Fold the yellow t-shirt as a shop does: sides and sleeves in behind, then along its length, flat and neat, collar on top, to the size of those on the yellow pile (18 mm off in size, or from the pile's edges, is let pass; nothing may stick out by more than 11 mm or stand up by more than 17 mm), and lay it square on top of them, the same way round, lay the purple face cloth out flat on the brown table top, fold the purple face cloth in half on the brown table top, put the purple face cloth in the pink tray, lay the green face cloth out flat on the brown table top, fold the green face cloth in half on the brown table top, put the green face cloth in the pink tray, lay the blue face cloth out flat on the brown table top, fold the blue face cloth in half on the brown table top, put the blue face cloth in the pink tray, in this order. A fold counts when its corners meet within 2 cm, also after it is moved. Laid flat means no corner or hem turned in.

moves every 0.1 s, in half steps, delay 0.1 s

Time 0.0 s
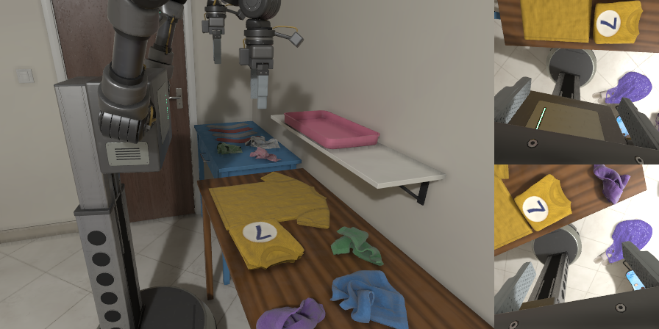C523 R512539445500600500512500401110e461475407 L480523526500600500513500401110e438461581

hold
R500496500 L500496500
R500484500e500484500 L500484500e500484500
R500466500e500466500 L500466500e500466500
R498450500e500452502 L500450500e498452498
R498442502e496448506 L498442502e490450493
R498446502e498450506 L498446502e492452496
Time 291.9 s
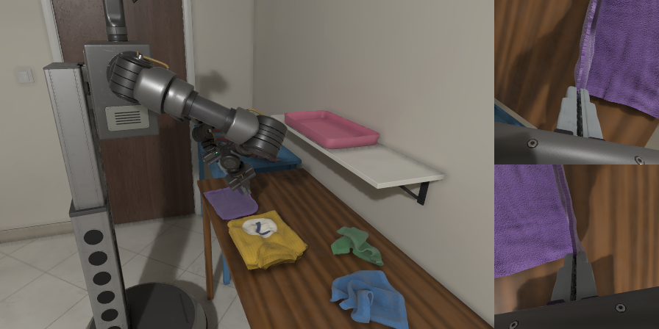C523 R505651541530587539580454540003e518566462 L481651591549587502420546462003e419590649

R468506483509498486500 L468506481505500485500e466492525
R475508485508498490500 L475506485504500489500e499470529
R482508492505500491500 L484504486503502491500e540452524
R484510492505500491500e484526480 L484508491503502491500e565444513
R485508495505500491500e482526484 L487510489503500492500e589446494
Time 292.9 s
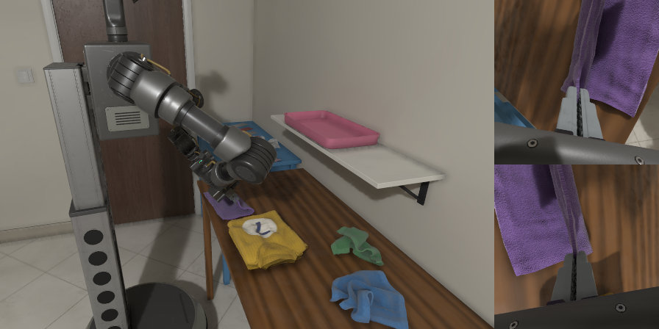C523 R494656536542577548571439535003e510579452 L470655586563578507428561466003e434579648

R489514494505500491500e477536513 L490518492503500491500e465578454
R489516494505500491500e472540509 L488520485503500491500e387606479
R489520494505500491500e463546503 L490522499506498489500e348604494
R489524494506502489500e454554493 L487526513506498487500e367578494
R491528495506502489500e451554488 L491528509506498487500e418548487
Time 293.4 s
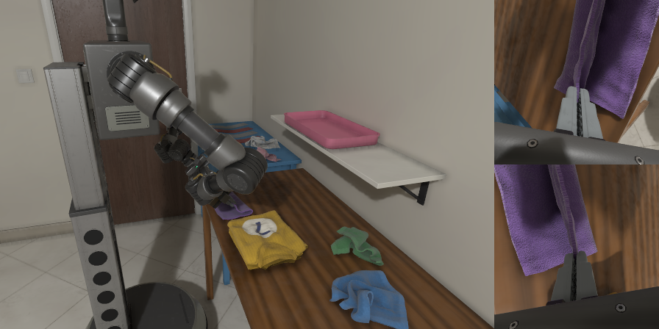C523 R491660534547572551567433533003e504588454 L467660585568573509433567468003e419598640

R495528496505502491500e458544488 L493528502503498491500e453530484
R499524496504500493500e468530487 L498524499503498492500e468520487
R501518498e477522488 L500518500502500494500e473514493
R500510500e483514488 L499510502e480510496
R500504500e492508493 L499506504e488504498
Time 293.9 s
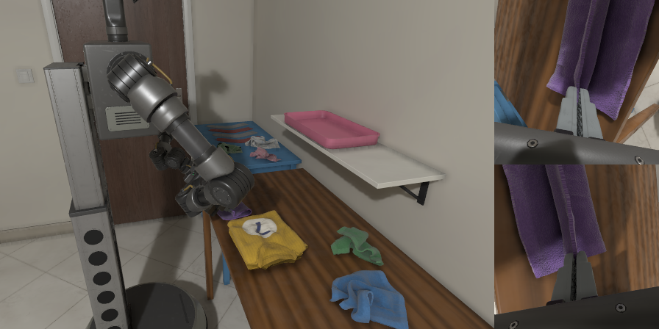C523 R490666533551567553563428530003e494598451 L466666585573568511437572470003e405606637

Re497502497
hold
hold
R496500499501500498500 L497500501503498499500
R492500497503502497500e479516493 L492500497503498497500e477514486
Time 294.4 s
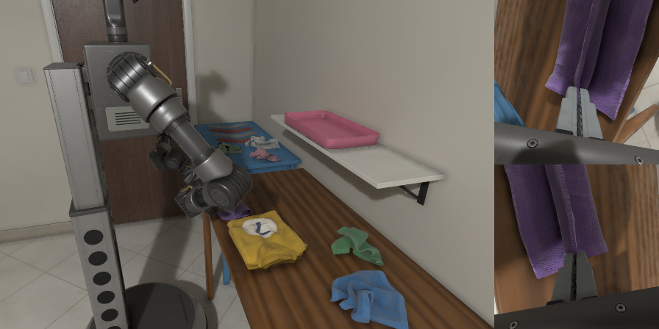C523 R490666533551567553563428530003e494598450 L466666585573568511437572470003e404606637

R487502496504502495500e468524489 L489502494504498495500e468518483
R485502495504502495500e464526488 L485502493502498494500e466520480
R482504496503500492500e463526490 L485502493504498495500e468520481
R484504497503500492500e465526491 L485502493504500495500e468518481
R487502496e467522491 L488502492504500495500e470516482
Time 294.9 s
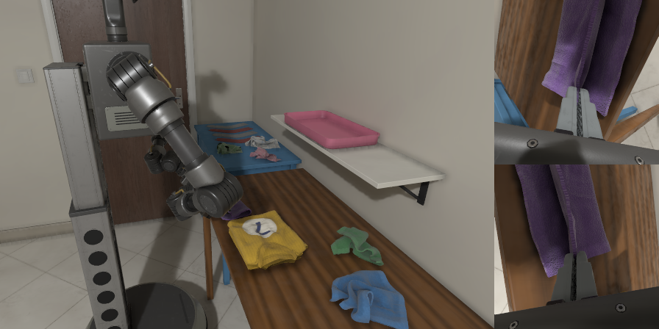C523 R486667532555563555559425528003e485604448 L462667583575565513440575472003e397611632

R489502496503502497500e472518491 L490502492502500494500e473512485
R492500497e481510494
R496500499501500498500 L498500499
hold
hold
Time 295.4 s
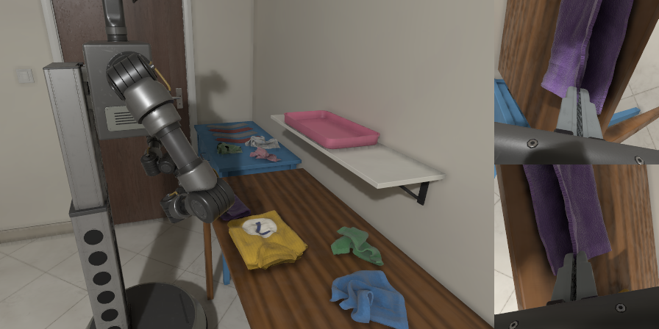C523 R484667532556562555558423527003e481607446 L461667582577563514442577473003e393612630

hold
R497502501 L496504499
R496506501e488506492 L495506496499500502500e484504497
R494508500e481508487 L493508496e478504497
R494508498e482508485 L494506498497500501500e479504499
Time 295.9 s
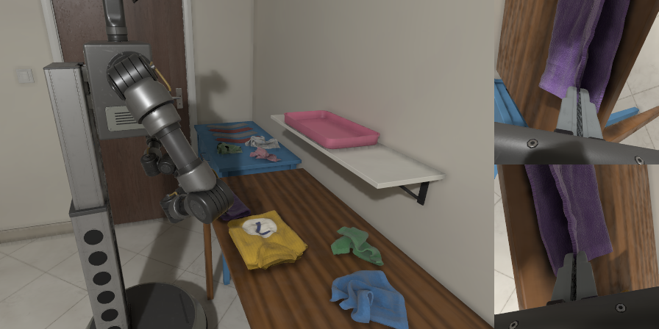C523 R484668532556562555558423527003e481607446 L460668582576564514441576472003e392613630

R496504499 L496504499e487502500
hold
L500500500
hold
hold
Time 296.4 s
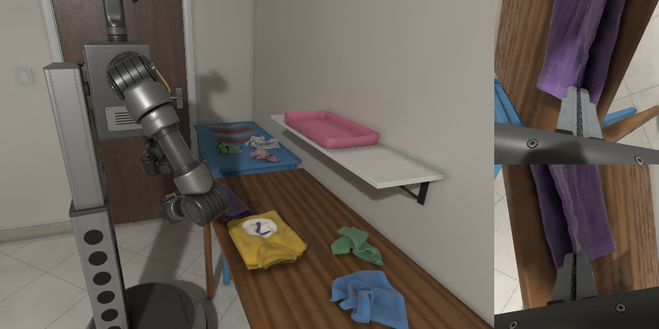C523 R483669532556562555558423527003e478608445 L460669581576564513441576471003e389613630

Le487502496
Le461508489
Le441512482
L498500499e430512477
Le431510473
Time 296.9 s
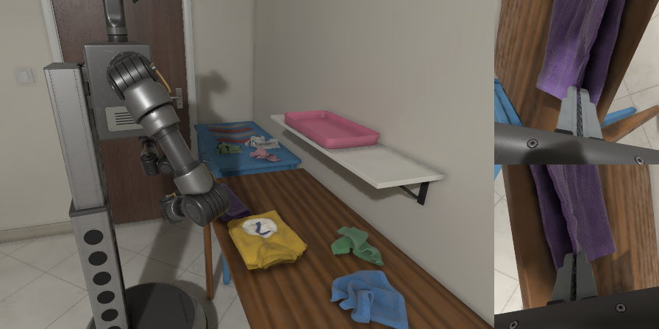C523 R483669532556562555558423527003e478609445 L460669581576564513441575471003e383614628

L500500500e433508467
Le434508463
Le436508458
Le439508455
Le442506447
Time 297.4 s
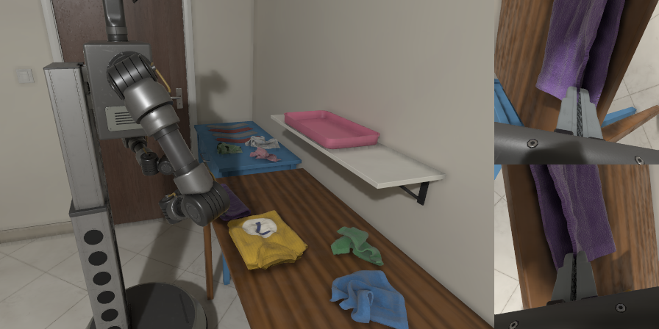C523 R483669532556562555558423527003e478608445 L460669581576564513441576471003e367616620

Le443504443
R501500498500500500515 L500498500500500500515e450502441
Le465502459
R500498500 L500498500
L500498500
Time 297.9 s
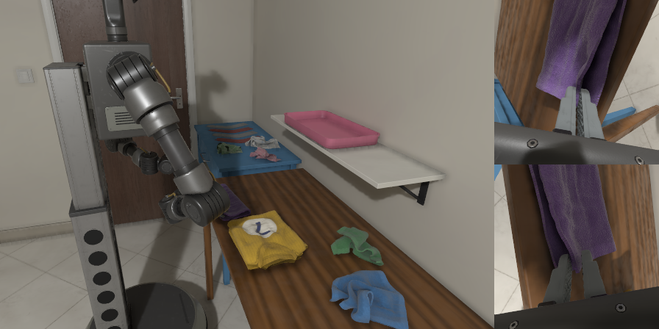C523 R483668532556562555558423527018e478608444 L460668581576564513441575472012e354617607

hold
R496500499 L494500498499500502500
R491502495499498502500 L489502494
R482500490498498506500 L482500492498500506500
R479498487496500507500 L478496489497500508500
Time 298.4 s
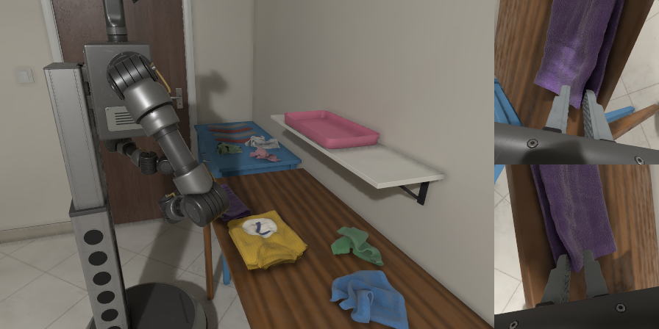C523 R482668531555563555559424528018e478608444 L458669581575565513440575471018e353617606

R473494487494500511500 L477492488494500511500
R475490487493500515500 L475492487493500515500
R482488492491500520500 L482490492491500520500
R492488497490500524500 L493488496490500524500
R499486502487500525500 L502484501488500523500
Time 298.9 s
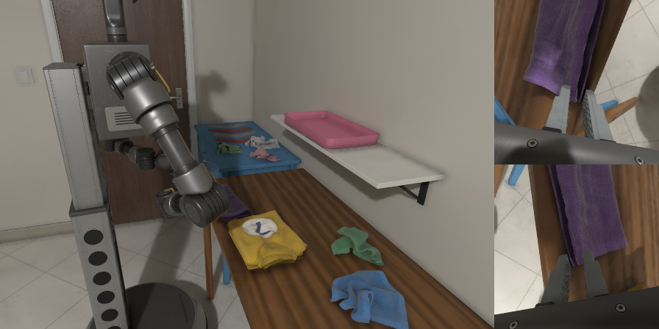C523 R476666529547572551568434532018e479607441 L453666578566575509431565467018e351617605

R501482503487500525500e567448489 L504484501488500523500
R501482503490498524500e566442490 L501484503491500522500
R502484501492498518500e558446490 L502484501492500518500
R500486500492500516500e544458496 L501484498493502515500
R498484499492500516500e533468503 L503484499493500515500
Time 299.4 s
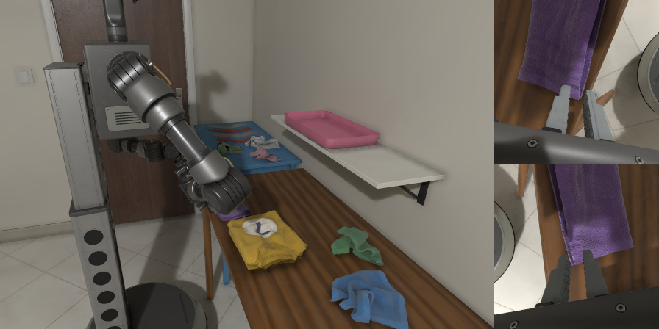C523 R477663529532584545578450538018e493596439 L454662578552586502421548463018e357618607

R501484498492500516500e529476514 L501484503493500515500
R501486498492500516500e528480528 L506482502493500515500
R505486497492500516500e532480544 L503484503493500515500
R505482497490500518500e535476554 L503480503492500516500e499512375
R507480498489500520500 L501480504492500516500
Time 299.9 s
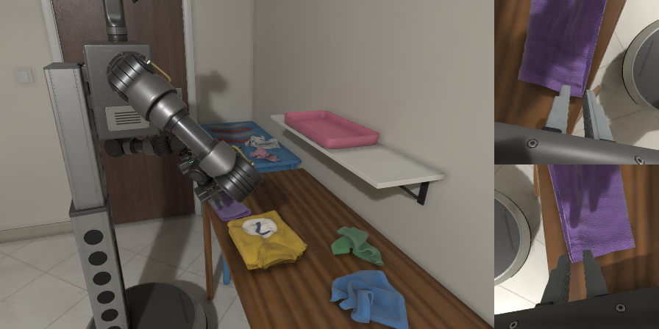C523 R478658529521589540584463540018e500590444 L454658579540591496415536460018e358620597

R506482500490500518500 L503482505493500515500
R504490501492500512500 L503488503494500511500
R501494503
hold
hold
